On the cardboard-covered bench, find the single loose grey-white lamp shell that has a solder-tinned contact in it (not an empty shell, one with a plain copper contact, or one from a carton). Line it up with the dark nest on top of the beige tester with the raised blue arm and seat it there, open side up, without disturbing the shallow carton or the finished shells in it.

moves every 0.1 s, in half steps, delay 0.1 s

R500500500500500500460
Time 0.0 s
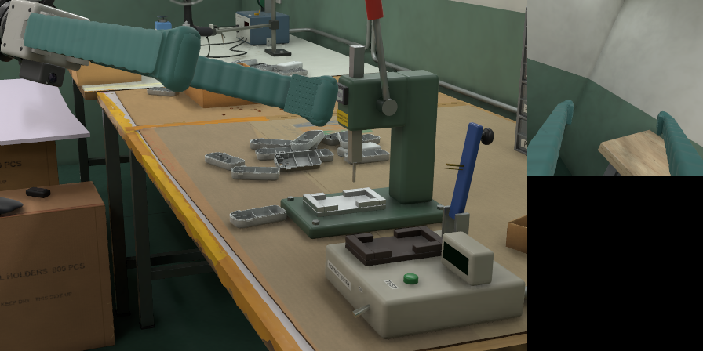C517 R503530423580507440445468423190e334431455

R499506514499502504460
R495518539500508513460
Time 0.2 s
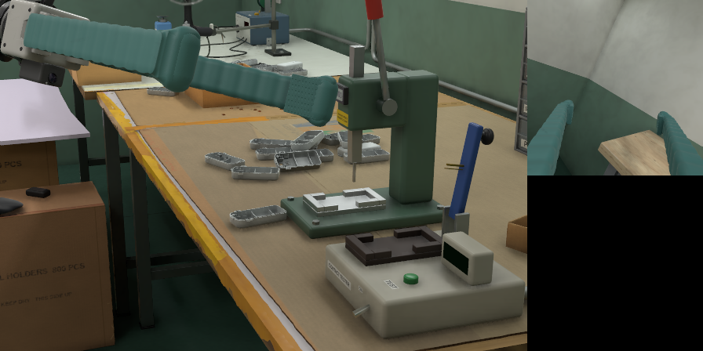C517 R503530424579508439445467423190e335431456

R491532567500512523500
R489540588501512531460
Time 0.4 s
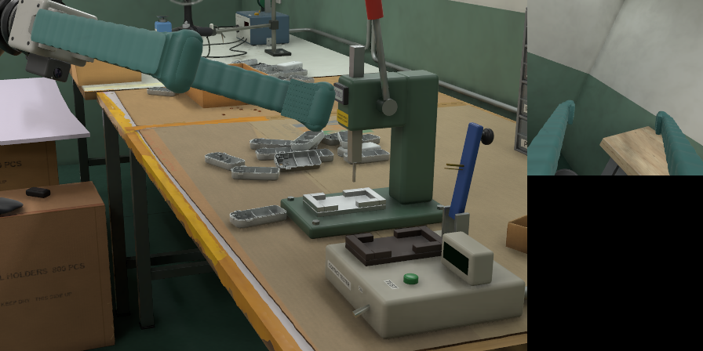C517 R502533431576513436444463426176e336431459

R490544599504512534460
R489544604505510535460
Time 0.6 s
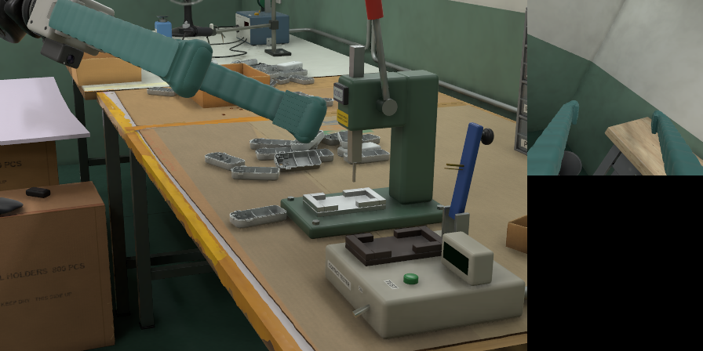C517 R501538441570523433446457428159e339433464

R491544605507506536460
R491542605509502537460
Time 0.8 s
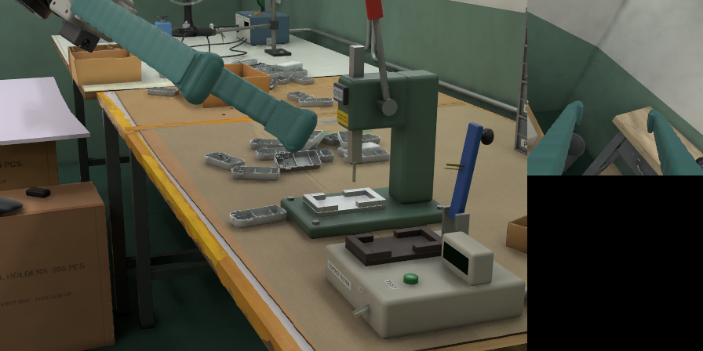C517 R499544455563536431451450429136e342434469

R492540606511498537460
R494538605513496536460
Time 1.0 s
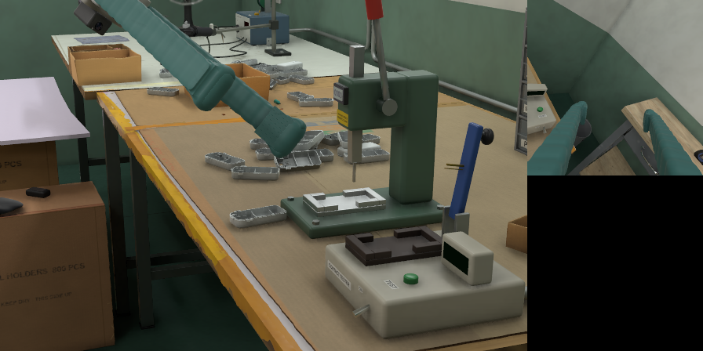C517 R498547464559544432456447427123e345435473

R494538605514494534460
R496538604517492534460
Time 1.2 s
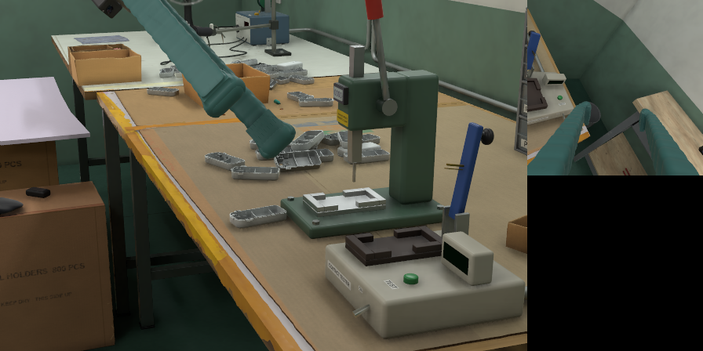C517 R498551475554554435464445424105e347437477

R496536604518488532460
R496536604519486531464
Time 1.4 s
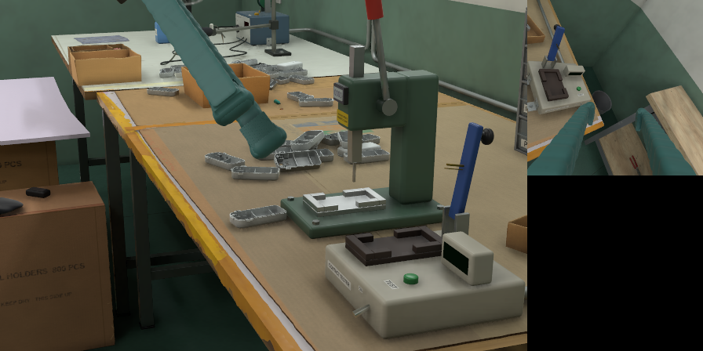C517 R497555487549564440473446420087e350438480

R496538604520484529500
R499538604523482529500
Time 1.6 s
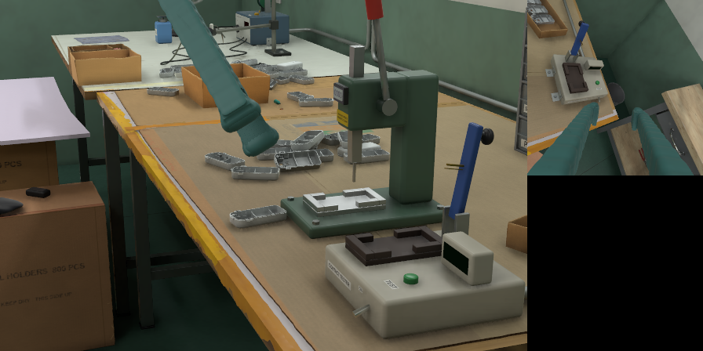C517 R497560499544573447483449416069e353440482

R499536604524480524500
R502538604525478523500
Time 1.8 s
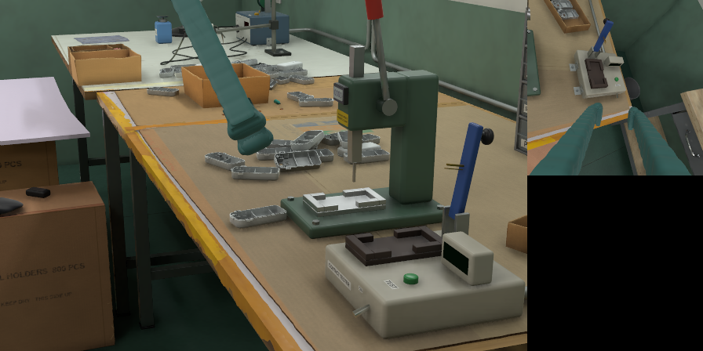C517 R496563510540581456494455411060e355441483

R502540604525476520500
R503540602526476518500
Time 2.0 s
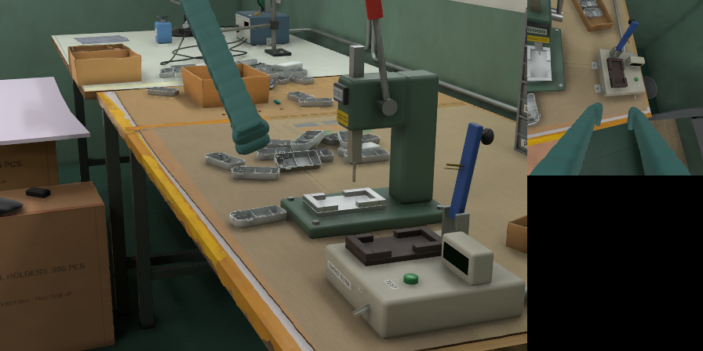C517 R496568522537587466505462408060e357442485

R503540602529476515500
R505542601530474514500
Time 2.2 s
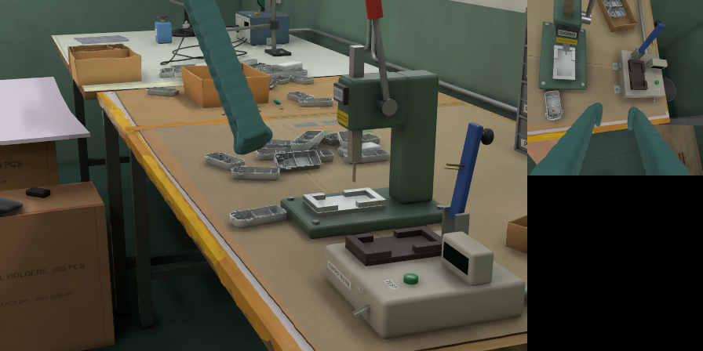C517 R497572533534591477515471405060e360443485

R505544601530474511500
R507550600529474508500
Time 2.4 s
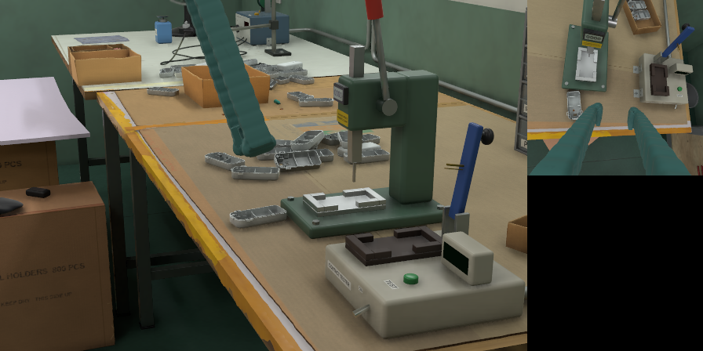C517 R497577544531594489524481405060e362444486

R509556591529474505500
R510560584530474504500
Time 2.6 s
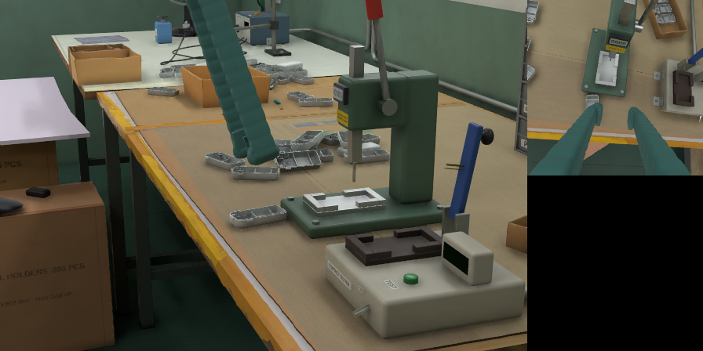C517 R497583555529596500534490406060e364445486

R512562568523480503500
R511562547513490500500
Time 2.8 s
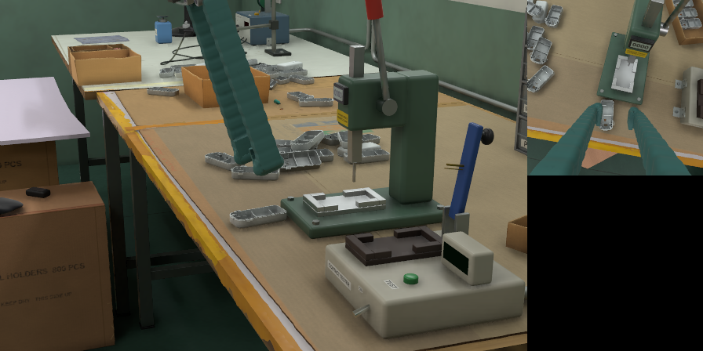C517 R498589563528596510541498409060e367446487

R510554529
R507540513
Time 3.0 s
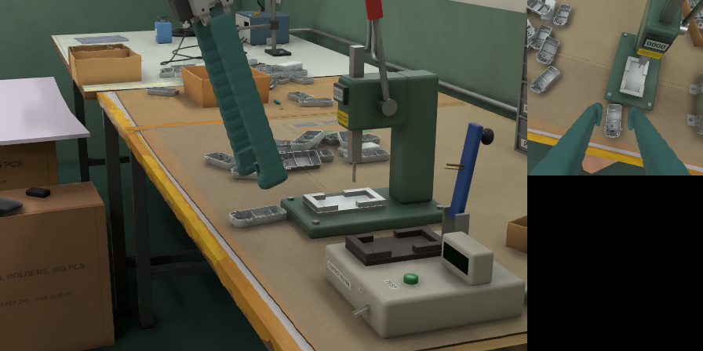C517 R500595567528595512542499409060e370448489

R503528505
hold
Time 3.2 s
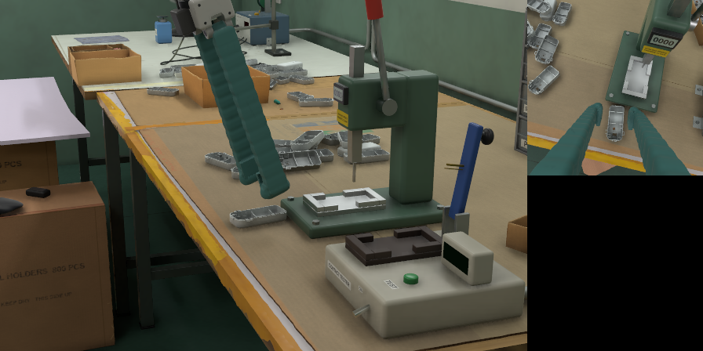C517 R500599568528595513542500409060e371449489

hold
R501498498
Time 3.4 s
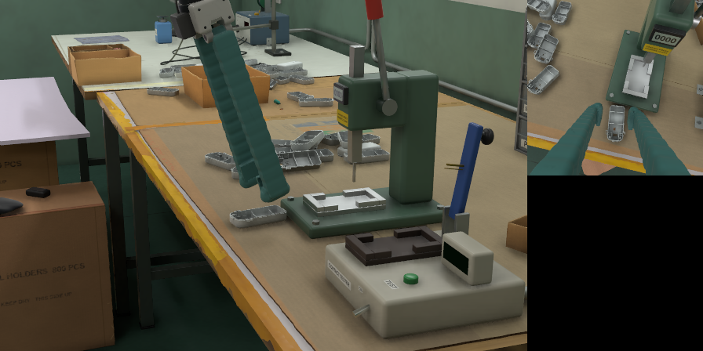C517 R500599568528595513542500409060e371449489

hold
R501502498
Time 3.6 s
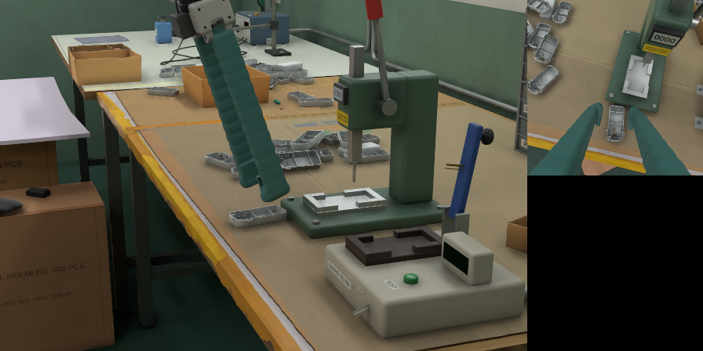C517 R500599568528595513542500409060e371449489

R499514494
R501528493500502500500
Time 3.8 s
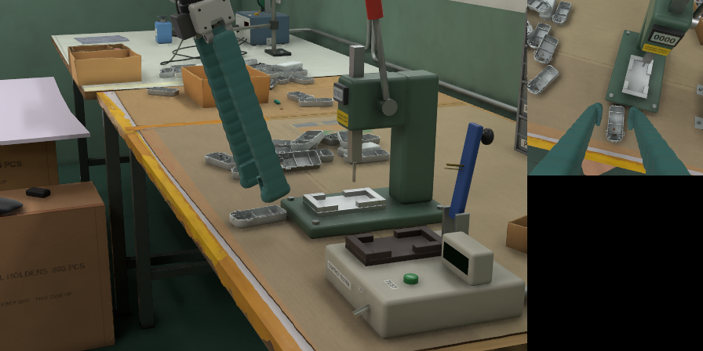C517 R500600567528595513542500409060e371449489

R499534494
R499534494
